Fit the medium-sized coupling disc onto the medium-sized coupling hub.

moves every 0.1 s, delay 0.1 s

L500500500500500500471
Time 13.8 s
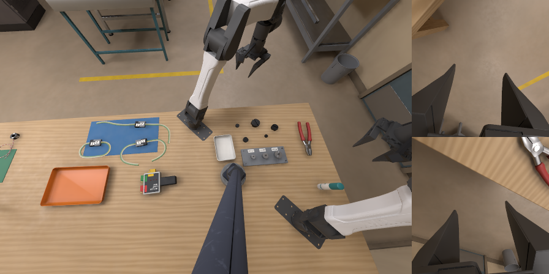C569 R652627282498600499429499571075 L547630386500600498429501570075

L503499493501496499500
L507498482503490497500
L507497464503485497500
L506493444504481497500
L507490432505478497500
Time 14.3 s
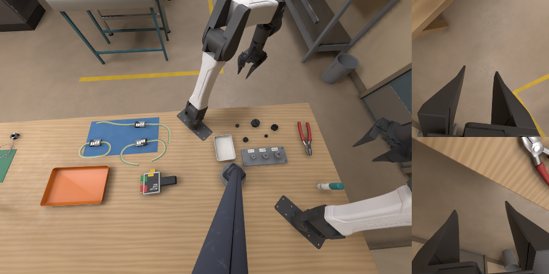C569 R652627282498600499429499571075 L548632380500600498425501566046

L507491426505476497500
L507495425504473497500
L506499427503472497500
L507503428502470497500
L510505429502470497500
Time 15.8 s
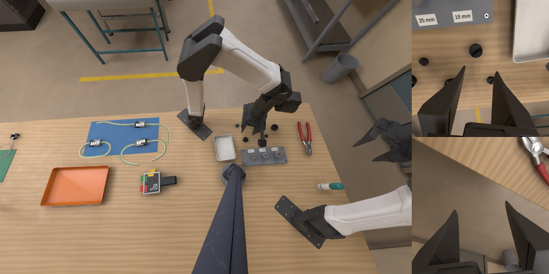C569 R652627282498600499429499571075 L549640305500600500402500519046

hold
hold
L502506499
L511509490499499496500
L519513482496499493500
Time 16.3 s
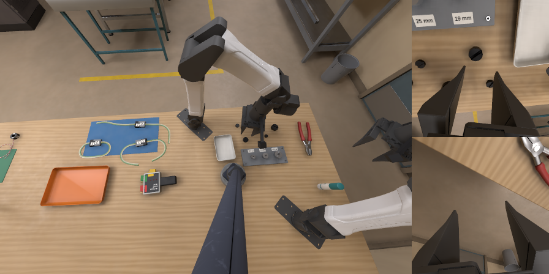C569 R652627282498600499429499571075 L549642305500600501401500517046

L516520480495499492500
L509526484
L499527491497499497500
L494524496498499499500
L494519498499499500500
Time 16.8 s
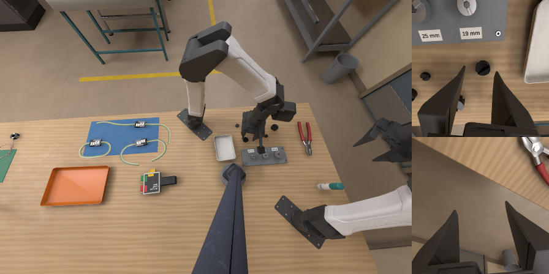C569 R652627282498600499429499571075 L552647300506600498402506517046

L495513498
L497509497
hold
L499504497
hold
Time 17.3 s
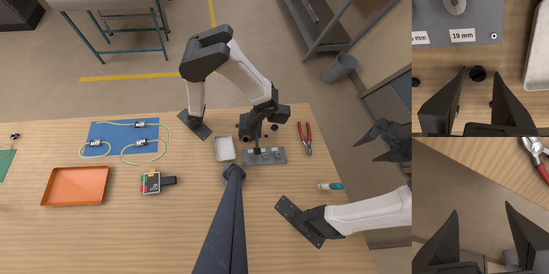C569 R652627282498600499429499571075 L550652301506600498402506517046

L499502498499500501460
L499502498499500501460
L499502498499500501463
hold
L498501498
L497495499500504501500
L496487500501508501500
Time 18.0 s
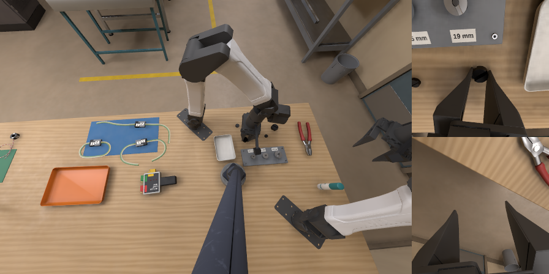C569 R652627282498600499429499571075 L550652301506600498402506517024

L495479501502512501500
L495472501502515500500
L497474501503520501500
L496480501503524502500
L497484500504528503500
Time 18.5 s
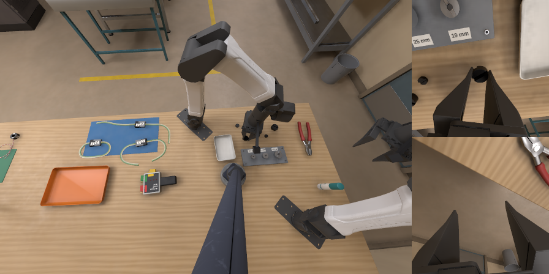C569 R652627282498600499429499571075 L549647301505600498404505527024

L498487498504530503500
L500489497504531503500
L501489495503532502500
L503488494503532502500
L504489493503532501500
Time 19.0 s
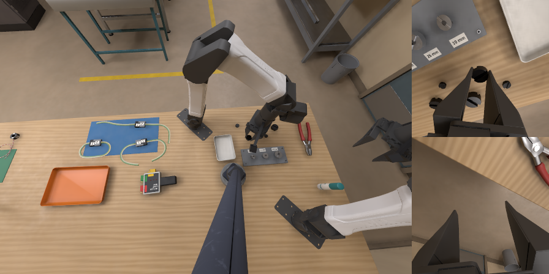C569 R652627282498600499429499571075 L551641299504600499418504557024

L506490492503532501500
L507492492503532501500
L508493492502531501500
L508494491502531501500
L509496491502531501500
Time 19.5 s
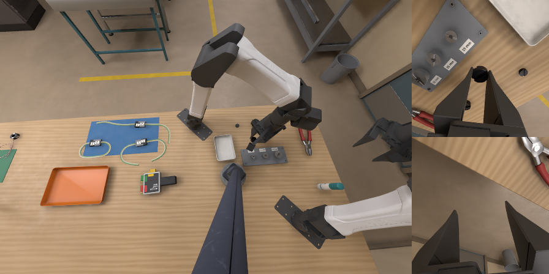C569 R652627282498600499429499571075 L554638295505600499440503580024

L509497490503532501500
L510499489503532501500
L512501488503532501500
L512502489503532501500
L513503490503532500500
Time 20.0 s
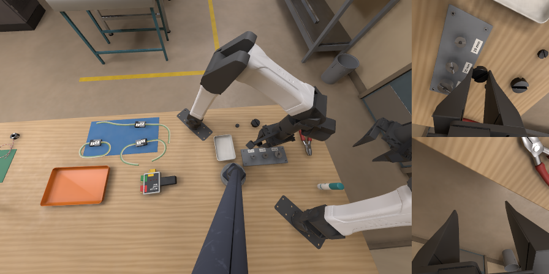C569 R652627282498600499429499571075 L558636290505600499470503595024

L515505490502532499500
L517506489502531497500
L519508487501530497500
L518509486501527497500
L516510486501523497500
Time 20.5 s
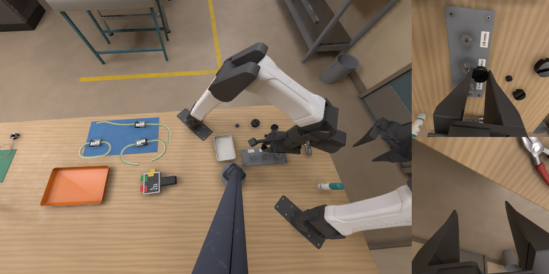C569 R652627282498600499429499571075 L564637285507600498507502600024

L512511488501519498500
L508509491
L507507493501510499500
hold
hold
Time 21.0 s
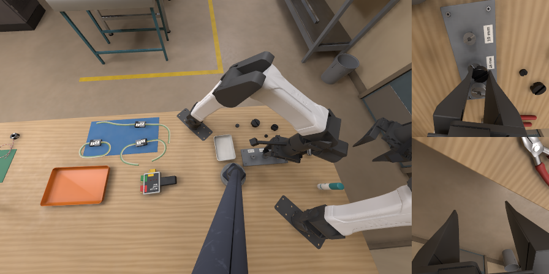C569 R652627282498600499429499571075 L566640282507600497523501597024

hold
hold
L506506490498500499500
L507510484497499500500
L505515484497498501500
L502518487498498503500
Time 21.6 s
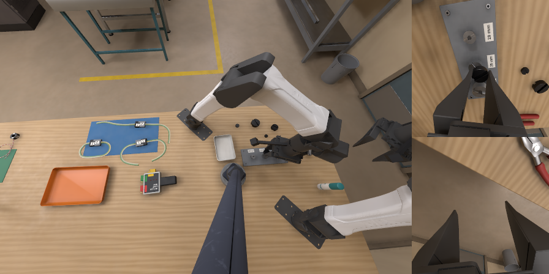C569 R652627282498600499429499571075 L566640282508600497526501597024

L499516491
L499512495
L499509496499499502500
hold
hold
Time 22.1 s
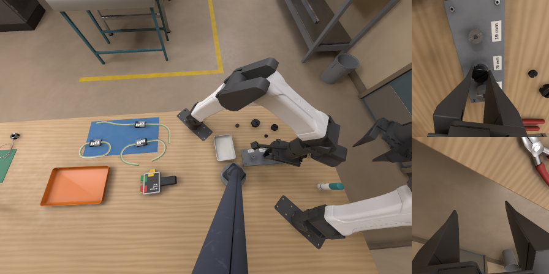C569 R652627282498600499429499571075 L567643279507600496524502597024

L499507500500499501500
L501507502
L501510502
L500514502501499502500
L499516501501498502500
L498517501502497503500
L498516501501496503500
L499516502
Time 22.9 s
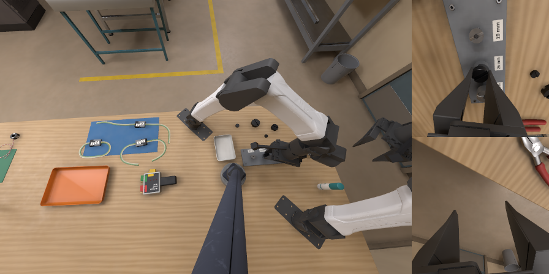C569 R652627282498600499429499571075 L568644279507600496524503597024

L499516502501496503500
hold
hold
L497510507502500502500
L496504512503503502500
L492504516505504503500
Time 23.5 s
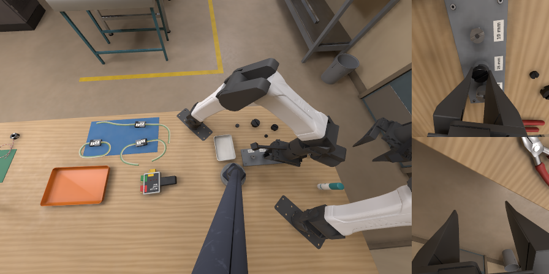C569 R652627282498600499429499571075 L568644279507600496522503597024

L488504519506504505500
L485505522508504506500
L485505521508504506500
L490506515506504504500
L494507509504504502500
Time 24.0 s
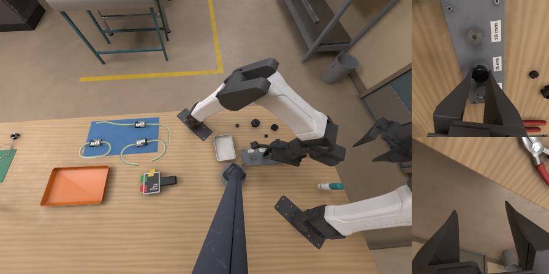C569 R652627282498600499429499571075 L567645280506600496525502597024

L496507508503504501500
hold
L495507508
hold
L495507508
L497510505502500502500
L500513502501496502500
L500514501501494502500
L500515501501494502500
L500514501501494502500
L501512501501494502500
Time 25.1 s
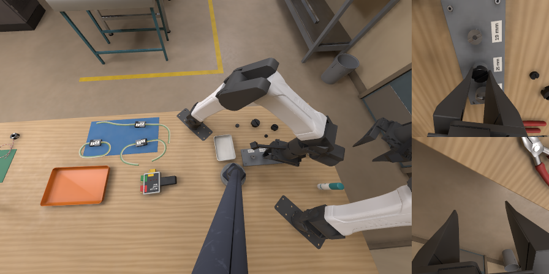C569 R652627282498600499429499571075 L567645280507600496524503597024

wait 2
L500522502502498503500
L499532502503500504500
L497542504505501505500
L496549505505501507500
L496550505
L497545505
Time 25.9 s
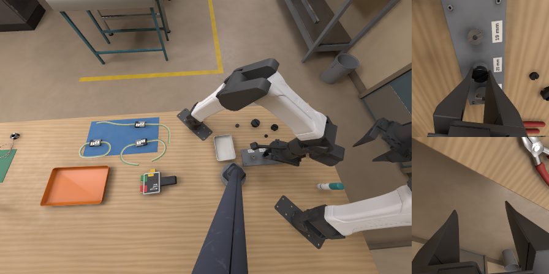C569 R652627282498600499429499571075 L567646280507600496523503597024

L499525502503500504500
L500505500501500501500
L501501499
L501501499
L501501499500500501500
hold
L501502499
L501502499500500500522
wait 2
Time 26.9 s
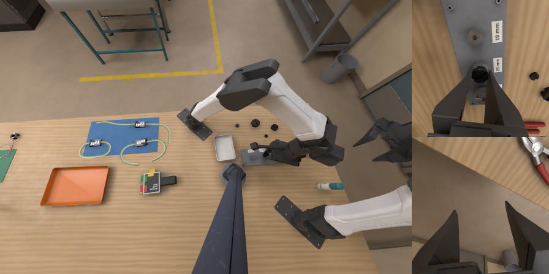C569 R652627282498600499429499571075 L567645280507600496523503597037

hold
L500499500501500501500
L493486503502500504500
L487471506503500506500
L487459507
L490455506
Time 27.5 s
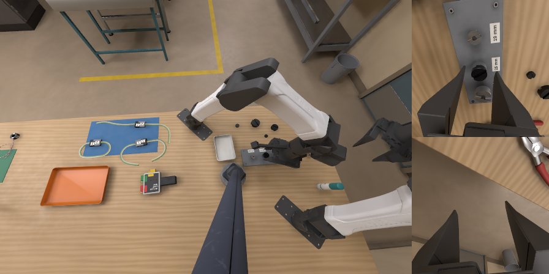C569 R652627282498600499429499571075 L567642280504600497523502597046

L495460502501500502500
L500467499
L503476498500500500500
L503484499500500500500
hold
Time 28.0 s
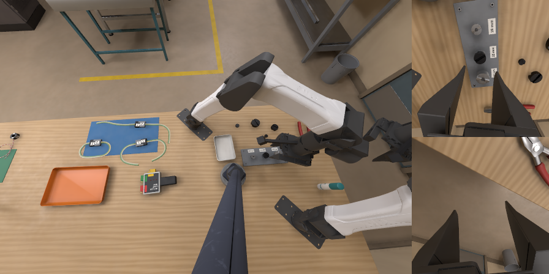C569 R652627282498600499429499571075 L567630280505600497523502597046

hold
hold
hold
hold
hold
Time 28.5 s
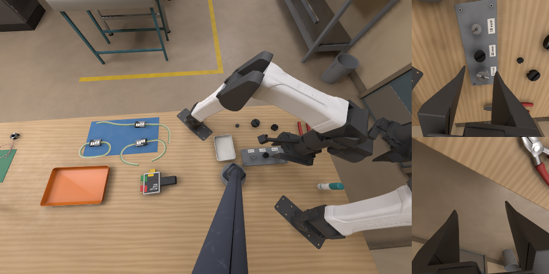C569 R652627282498600499429499571075 L567628280505600497523502597046

L501502499
hold
hold
hold
hold
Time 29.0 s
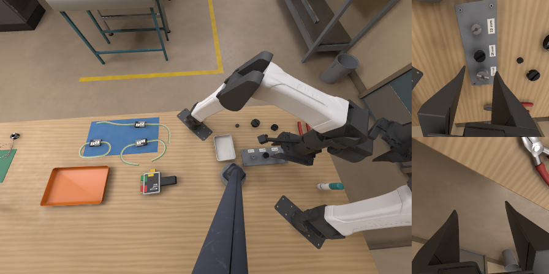C569 R652627282498600499429499571075 L567628280505600497523502597046

done
